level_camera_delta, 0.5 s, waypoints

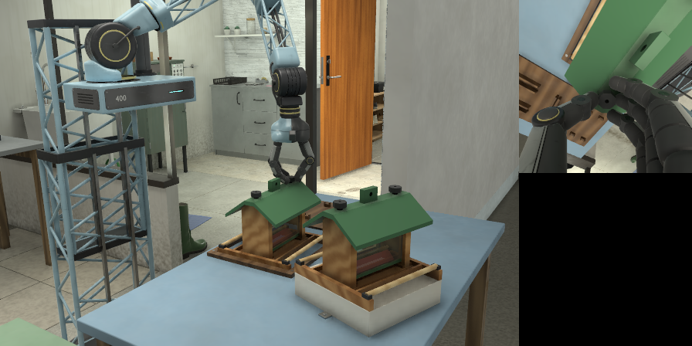R 84 408 1538, 0 100 0, -100 0 4, 23, tips 0 -22 176, 30 14 176, 0 24 179, -30 14 176. Base. Camera 609, -1 25 97, 100 3 0

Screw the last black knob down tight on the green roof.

R499501498500591500485t500508497i500500500m500487496r500500500 B500500500
